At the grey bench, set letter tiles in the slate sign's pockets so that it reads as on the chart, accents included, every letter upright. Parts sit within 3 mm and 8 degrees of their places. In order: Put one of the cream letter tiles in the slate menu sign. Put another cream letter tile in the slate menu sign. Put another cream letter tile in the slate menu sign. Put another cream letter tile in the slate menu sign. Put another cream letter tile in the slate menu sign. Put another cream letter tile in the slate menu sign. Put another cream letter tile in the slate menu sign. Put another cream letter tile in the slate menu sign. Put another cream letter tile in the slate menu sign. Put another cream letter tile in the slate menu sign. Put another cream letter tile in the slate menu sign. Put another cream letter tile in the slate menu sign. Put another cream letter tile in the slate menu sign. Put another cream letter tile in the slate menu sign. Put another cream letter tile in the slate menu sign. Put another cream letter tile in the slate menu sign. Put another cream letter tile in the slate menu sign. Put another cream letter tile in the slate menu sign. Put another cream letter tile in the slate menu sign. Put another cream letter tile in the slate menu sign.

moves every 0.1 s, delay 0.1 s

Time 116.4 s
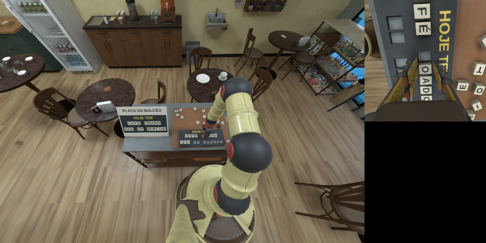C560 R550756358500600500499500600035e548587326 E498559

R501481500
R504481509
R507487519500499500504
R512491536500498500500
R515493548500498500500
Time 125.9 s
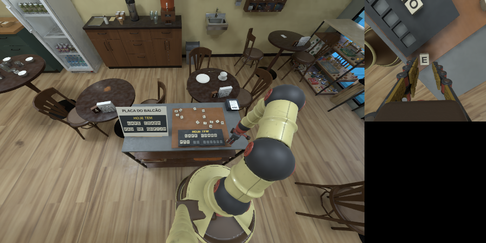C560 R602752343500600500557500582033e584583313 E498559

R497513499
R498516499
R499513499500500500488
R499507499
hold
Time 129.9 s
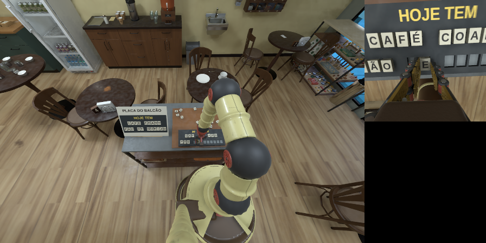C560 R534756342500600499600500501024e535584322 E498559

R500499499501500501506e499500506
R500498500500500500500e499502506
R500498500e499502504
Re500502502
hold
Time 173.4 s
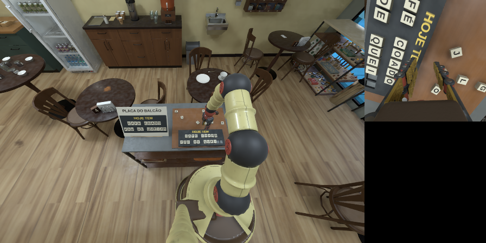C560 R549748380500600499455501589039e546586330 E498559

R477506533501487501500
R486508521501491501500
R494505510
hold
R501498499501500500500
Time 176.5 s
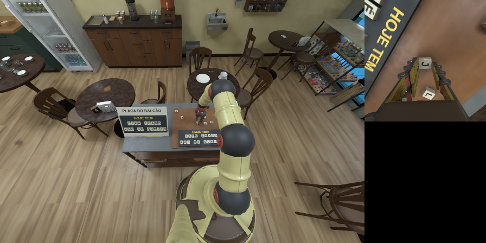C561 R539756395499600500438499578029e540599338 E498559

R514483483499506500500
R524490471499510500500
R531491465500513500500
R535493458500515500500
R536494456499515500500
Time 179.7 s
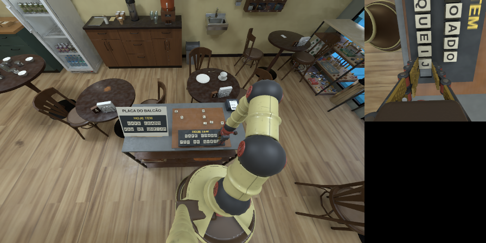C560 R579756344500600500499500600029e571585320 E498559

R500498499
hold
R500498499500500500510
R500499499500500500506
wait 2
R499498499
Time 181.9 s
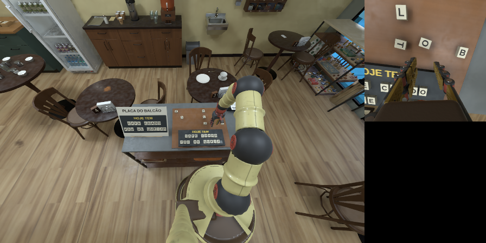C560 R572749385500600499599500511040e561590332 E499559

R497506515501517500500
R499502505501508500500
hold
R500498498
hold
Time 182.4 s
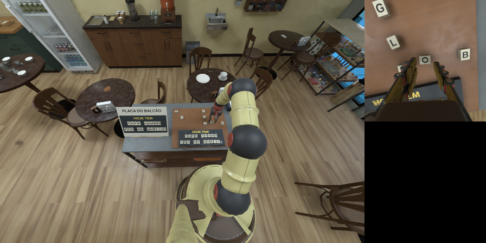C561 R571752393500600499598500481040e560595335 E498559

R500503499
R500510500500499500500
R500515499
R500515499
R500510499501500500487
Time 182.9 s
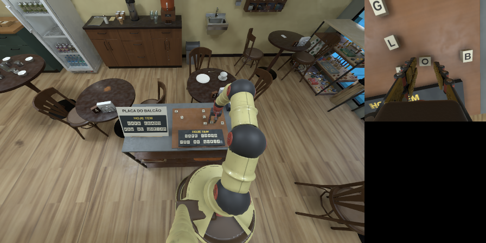C560 R571756394500600499598500482040e560599336 E498559

hold
R500499498
Re502503508
hold
hold
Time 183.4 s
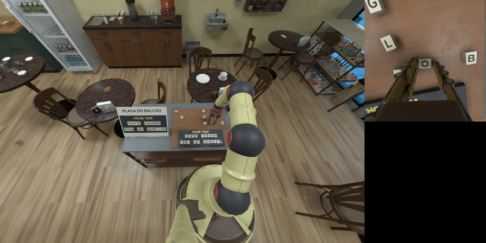C560 R571759393500600500598500482040e560600338 E498559

hold
hold
hold
hold
R500492499
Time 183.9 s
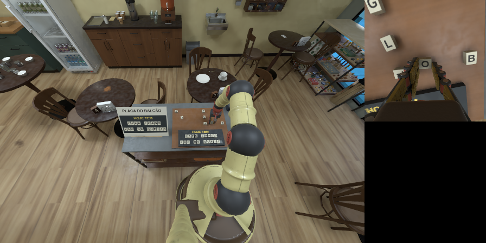C561 R571759393500600500598500482029e560600338 E498559

R500481499500500500496
R501475495500495500500
R504479485500486500500
R509486473500474500500
R513490462500463500500
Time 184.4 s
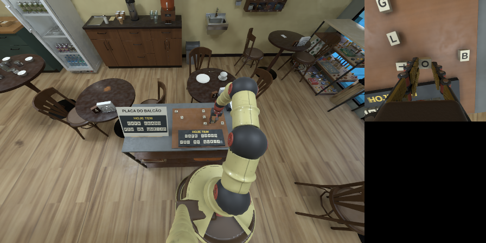C561 R571751391500600500600500491029e560593334 E498559

R516492454499455500500
R518494449499450500500
R519496447499448500500
R518498447500447499500
R517500449500448499500
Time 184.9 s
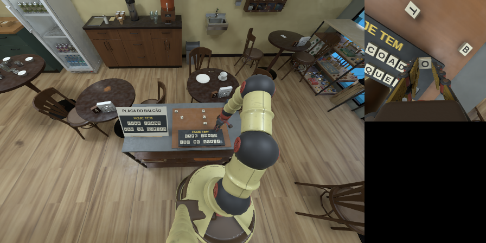C560 R579748367499600500574500567029e567583325 E498559

R515502452499452499500
R512504461499461499500
R509507472500471499500
R505507483499483500500
R501503493499493500500
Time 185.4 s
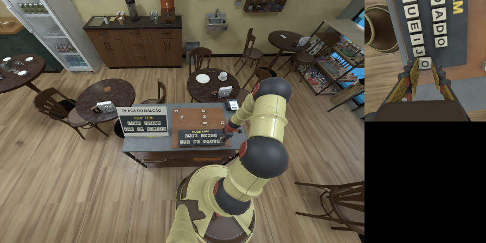C560 R586750346500600500506500600029e574580318 E498559

R500499498
hold
hold
hold
R499503499
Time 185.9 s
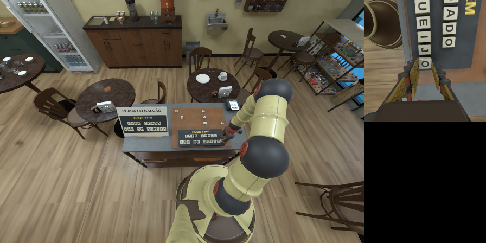C560 R587751344500600499499501600029e575581317 E498559

R500507500
R500510500
R500509500
R499506499
hold
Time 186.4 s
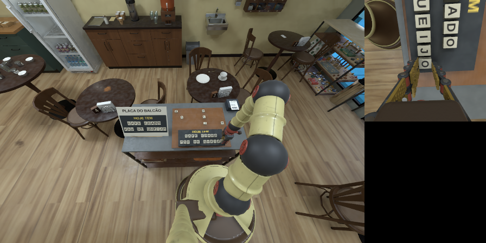C560 R587755344499600499499501600029e576585319 E498559

hold
hold
hold
R499498499500499500510
R499498499500499500506
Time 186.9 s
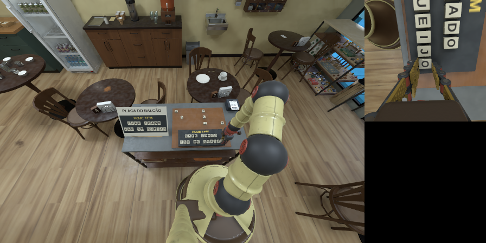C560 R587756344500600499499501600029e576585320 E498559

hold
hold
hold
hold
R500493499
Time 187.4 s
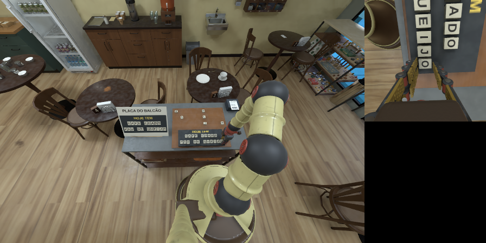C560 R587756344499600499499501600035e576585320 E498559

R499484499
R498477499
R495476500
R490472502500500500540
R486464504500500500540
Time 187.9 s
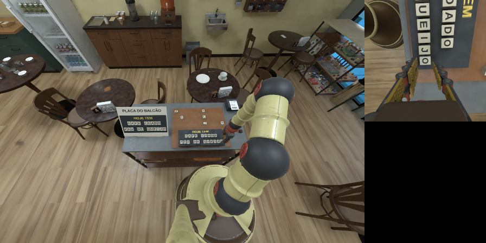C560 R585747344500600500499500600036e574579316 E498559

R483456506500500500540
R481451505500500500540
R481451505500500500540
R483454504500500500540
R486463503499500501540
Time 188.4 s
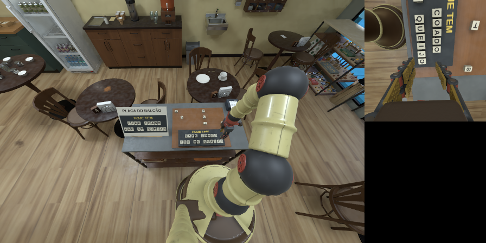C560 R577724347501600500499500600053e564561306 E498559

R490473503499500501540
R495484502499500501540
R498492501500500501540
R500497500500500501540
R500499499500500500539
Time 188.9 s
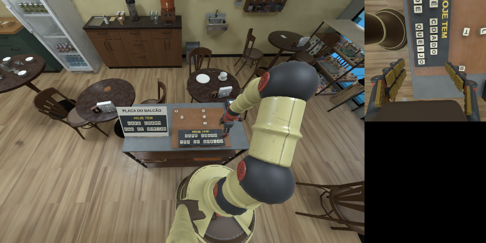C560 R573714349500600500499500600097e559554299 E498559

hold
hold
hold
hold
hold
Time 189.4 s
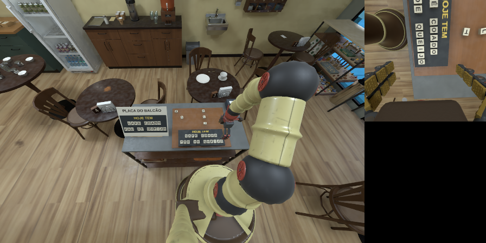C560 R573714349500600500499500600132e559554299 E498559

hold
hold
hold
hold
hold
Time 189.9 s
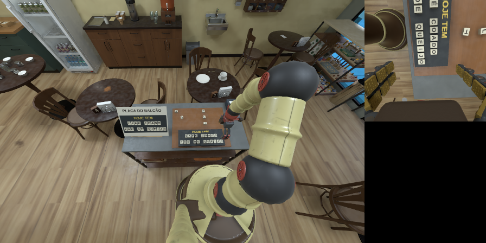C560 R573714349500600500499500600132e559554299 E498559

hold
hold
hold
hold
hold
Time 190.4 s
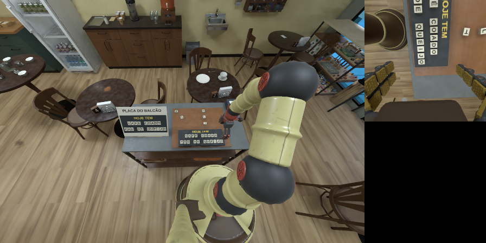C560 R573714349500600500499500600132e559554299 E498559

done
